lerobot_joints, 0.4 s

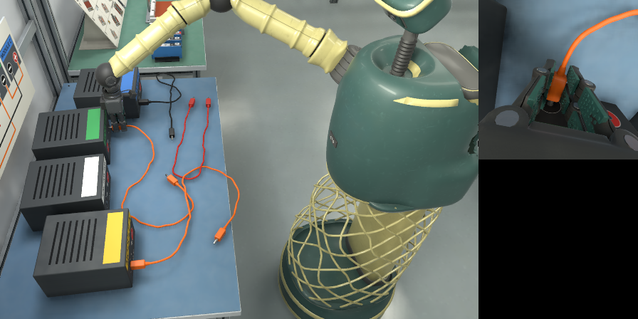R joints 117 30 30 71 -48 -60 17, 915 -370 908, 1 0 -100, 0 100 0, 20. Torso joints 629. Camera 712 899 1978, -15 -68 -72, -98 19 2
{"j1.pos": 116.9, "j2.pos": 30.1, "j3.pos": 30.2, "j4.pos": 71.1, "j5.pos": -47.9, "j6.pos": -60.0, "j7.pos": 16.6, "grip.pos": 18, "t1.pos": 629.0}

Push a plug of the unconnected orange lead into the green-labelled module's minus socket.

{"j1.pos": 114.5, "j2.pos": 29.2, "j3.pos": 32.1, "j4.pos": 66.9, "j5.pos": -47.9, "j6.pos": -61.7, "j7.pos": 15.4, "grip.pos": 0, "t1.pos": 630.0}
